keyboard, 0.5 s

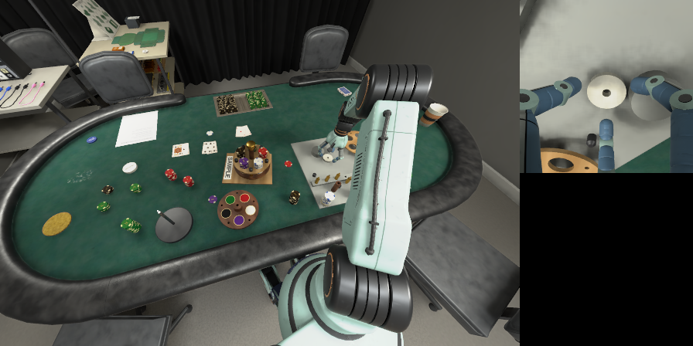R 353 674 573, 0 100 -1, -40 1 92, 61, tips 0 -39 146, 34 19 147, -33 19 147. Base. Camera 1477, 0 83 56, 100 0 0

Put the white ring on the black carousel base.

> f17
